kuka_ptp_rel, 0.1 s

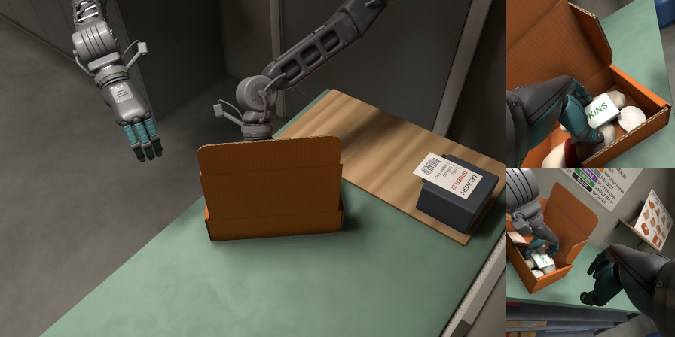R joints 17 30 -29 96 42 -46 -10, 584 -145 1008, 21 15 -97, 79 56 26, 40, tips 15 19 124, 21 74 125, 4 74 125, -12 74 121. L joints 39 15 -69 67 6 -57 70, 597 55 875, 3 0 -100, -100 -8 -3, 69, tips 14 -4 125, 21 -87 126, 4 -89 125, -12 -88 122. Torso joints 545. Base. Camera 1167 186 1608, -66 -15 -74, -13 99 -8

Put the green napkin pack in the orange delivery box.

R: GRIP(39.7)
L: GRIP(69.1)
L: SET_middle({middle_x 0.0, middle_y 2.0, middle_z 0.1})
